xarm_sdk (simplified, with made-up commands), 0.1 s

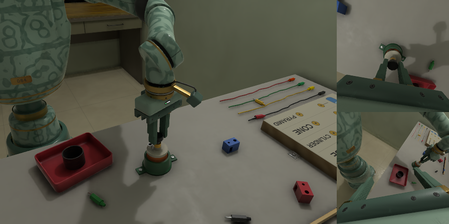R 435 -84 294, -19 72 -66, 72 56 41, 110. L 601 255 102, -1 0 -100, 30 -95 -1, 27. Base. Camera 1016 7 484, -70 46 -54, 52 85 5
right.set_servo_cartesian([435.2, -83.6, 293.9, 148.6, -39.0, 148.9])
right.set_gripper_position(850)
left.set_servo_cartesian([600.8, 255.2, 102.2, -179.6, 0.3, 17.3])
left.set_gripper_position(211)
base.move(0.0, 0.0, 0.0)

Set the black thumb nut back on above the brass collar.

right.set_servo_cartesian([435.3, -83.7, 293.8, 148.5, -39.0, 148.9])
left.set_servo_cartesian([601.2, 255.3, 97.4, -179.7, 0.2, 17.3])
left.set_gripper_position(1)
base.move(-0.1, -0.1, 0.0)
